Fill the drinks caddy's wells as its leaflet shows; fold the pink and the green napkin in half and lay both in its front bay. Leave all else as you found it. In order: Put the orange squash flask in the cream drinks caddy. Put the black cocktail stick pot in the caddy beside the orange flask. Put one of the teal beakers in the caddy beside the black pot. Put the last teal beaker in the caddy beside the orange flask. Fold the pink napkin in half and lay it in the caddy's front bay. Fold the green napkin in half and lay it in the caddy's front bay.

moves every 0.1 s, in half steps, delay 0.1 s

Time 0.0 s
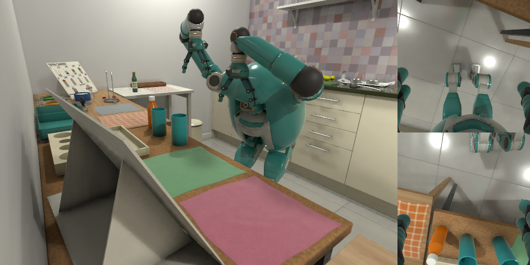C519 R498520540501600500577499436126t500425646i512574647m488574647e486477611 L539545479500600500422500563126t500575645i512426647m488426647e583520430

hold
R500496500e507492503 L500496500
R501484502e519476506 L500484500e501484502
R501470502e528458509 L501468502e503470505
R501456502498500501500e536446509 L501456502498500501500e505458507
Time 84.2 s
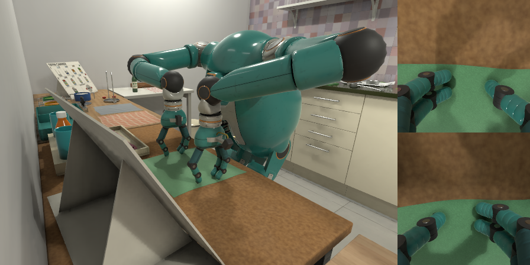C519 R482581440500600500585500552034t500469647i512522647m488519647e440513502 L510581395501600500414500449039t500535646i512478646m488479647e572501362

R512506506i500495500m500495500 L508506509t500499499i500504500m500505500
R511506505t500507499i500495500m500495500 L507504507t500499499i500504500m500505500
R511506505t500507499i500495500m500495500 L507504507t500499499i500504500m500505500
R511506505i500495500m500495500 L509504506i500504500m500504500
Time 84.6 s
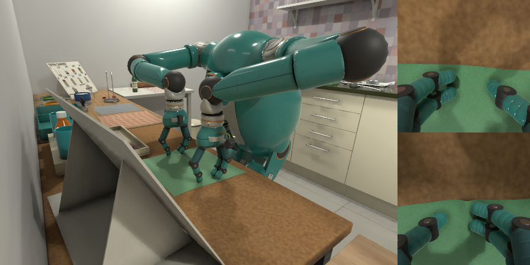C519 R483581441500600500585500552027t500471646i512516647m488514647e440513502 L511581396501600500414500448036t500537645i512483646m488485646e573500362

R511506505t500507499i500495500m500495500 L509504506m500504500
R512506506t500507499i500495500m500495500 L507504507t500500501i500503501m500504501
R512506506t500507499i500495500m500495500 L507504507i500503501m500504501
R511506505t500507499i500495500m500495500 L509504506i500503501m500504501
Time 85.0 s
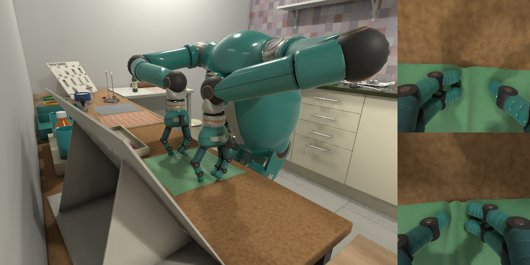C519 R485581442501600500585500552020t500473646i512511647m488509647e440514502 L512581397501600500414501449032t500539645i512488646m488490646e573500363

R511506505t500507499i500495500m500495500 L509504506t500499500i500504501m500505500
R511506505i500495500m500495500 L507504507t500500499i500504500m500505500
R511506505t500507499i500495500m500496500 L507504507i500504500m500505500
R511506505i500495500 L507504507i500504500m500504500
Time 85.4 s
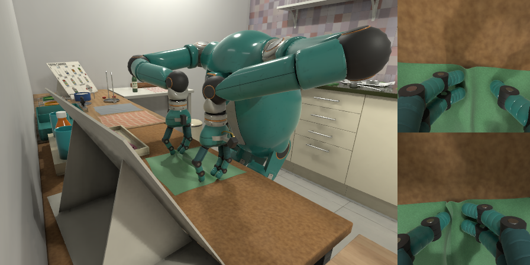C519 R486581442501600500585500552012t500475646i512505647m488503647e440514502 L513581398501600500414500448029t500541646i512493646m488496646e574500363

R511506505t500507499 Li500503500
Rt500507499m500499500 L504504502i500503501
Lt500497500i500500501m500501500
Rt500507499 Lt500489499i500505498m500506497
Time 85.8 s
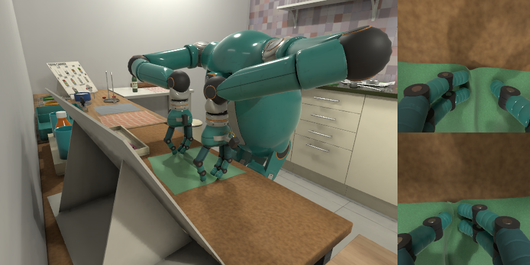C519 R487581443501600500585500552007t500477646i512500647m488501647e440514502 L514581399501600500414501448024t500541645i512498646m488501646e574500363

Rt500507499 Lt500481497i500510495m500511494
Lt500479496i500513494m500513494
Rt500508499 Lt500483496i500511495m500509496
Lt500488497i500508497m500504498
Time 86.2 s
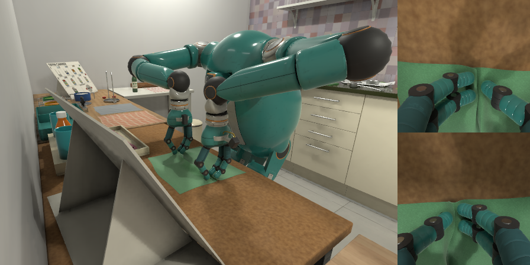C519 R487581443501600500585500552005t500478647i512500647m488500647e440514502 L514582399501600500414501449001t500526643i512506642m488510641e574500363

Rt500508499 Li500505498
Rt500508499 Lt500491498
Rt500509499 L500502500t500491498
hold
R505506504t500510498 L500500500t500491497
Rt500510498
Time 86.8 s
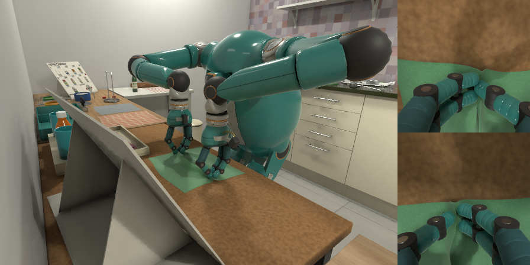C519 R487580442500600500585500552002t500481648i512500647m488500647e440514502 L514581399501600500414501449000t500521643i512509642m488510642e574500363

Rt500510498 Lt500491497
Rt500507498
Rt500512495i500494497m500494497
Rt500519491i500489494m500489494
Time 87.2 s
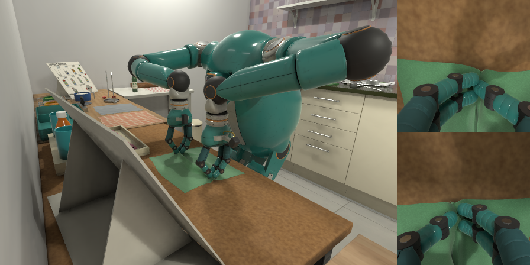C519 R487580443501600500585500552000t500484648i512501647m488500647e440514502 L514581399501600500414501449000t500520643i512509642m488510642e574500363

Rt500524488i500485492m500485492
hold
hold
hold
R503488500 L500486500
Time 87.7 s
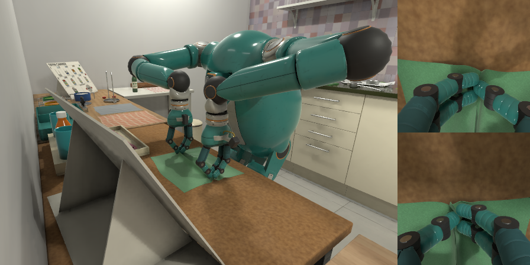C519 R487581443501600500585499552000t500486646i512499646m488498646e440514502 L514581399501600501414501449000t500520643i512509642m488510642e574500363

R503470500 L501468502
R502460499 L500460500
R502464499 L500464503500500503500
R502478499 L498478501t500494498
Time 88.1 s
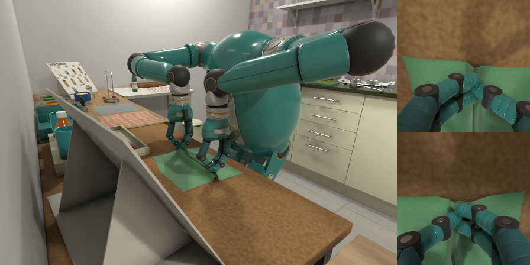C519 R488574443501600501585499552000t500487646i512499646m488498645e440510501 L514575399501600500414501449000t500517642i512510641m488511641e576496363

R500492500 L500492500
Lt500502503i500490505m500489505
Li500486505m500485505
Lt500501503
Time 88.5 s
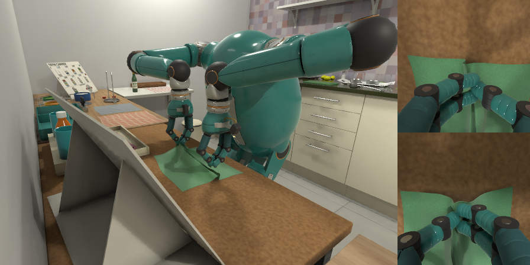C519 R488572443501600501585498552000t500487646i512499646m488498645e440509501 L514573399500600500414500449000t500517643i512509642m488509642e576495363

R500500500 L500500500t500498501
Lt500497501m500497501
Lt500496500
Lt500495500
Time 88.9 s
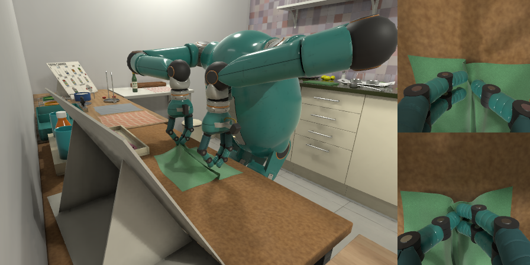C519 R488572443501600501585498552000t500487646i512499646m488498645e440509501 L514572400500600500414500449003t500517645i512497646m488496646e576495363

Lt500495500
Lt500495500
Lt500495500
Lt500495500
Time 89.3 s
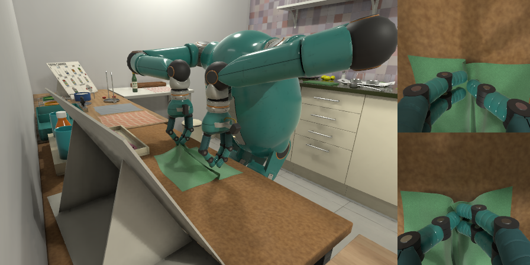C519 R488572443501600501585498552000t500487646i512499646m488498645e440509501 L514572399500600500414500449000t500511645i512496646m488496647e576495363

Lt500495500
Lt500494497i500505498m500505498
Lt500488493i500510495m500510495
Lt500483490i500514493m500514493
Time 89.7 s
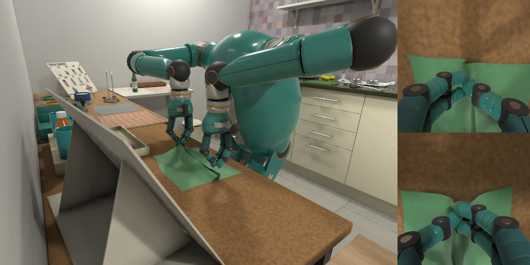C519 R488572443501600501585498552000t500487646i512499646m488498645e440509501 L514572399500600500414500448000t500506645i512496646m488496647e576495363

Lm500513493
Li500512494m500512494
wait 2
L488502494t500487492
L476506487500500497500t500494496i500504497m500504497
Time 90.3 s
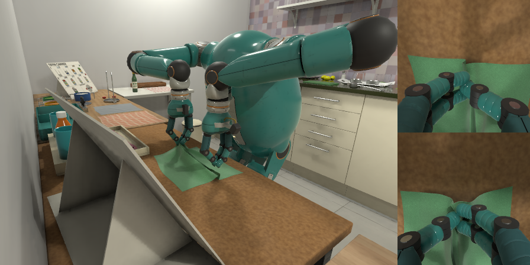C519 R488572443501600501585498552000t500487646i512499646m488498645e440509501 L514573399500600500414500449000t500504643i512499645m488499645e576496363

L480516489t500508500i500490500m500490500
L492528496t500518502i500483501m500487500
L500532500t500518503i500485502m500481502
L501530502t500513502i500485502m500485502
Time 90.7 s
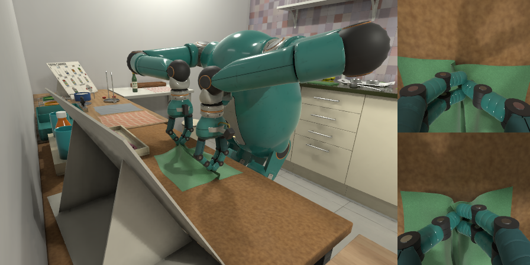C519 R488572443501600501585498552000t500487646i512499646m488498645e440509501 L511577398501600501414502449007t500514644i512489645m488491645e573500362

L500518500
Lt500502500
Lm500496501
hold
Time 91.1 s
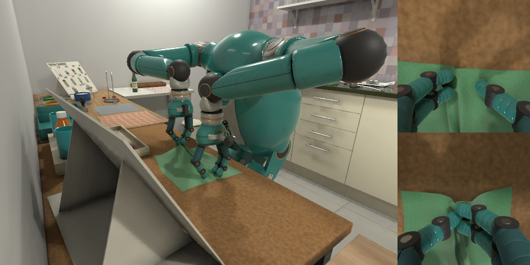C519 R488572443501600501585498552000t500487646i512499646m488498645e440509501 L511580398501600500414501449026t500523645i512479647m488480646e572501362

Lm500498500
Lm500499500
Lm500501500
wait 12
Lt500496500i500505500m500505500
Lt500495500
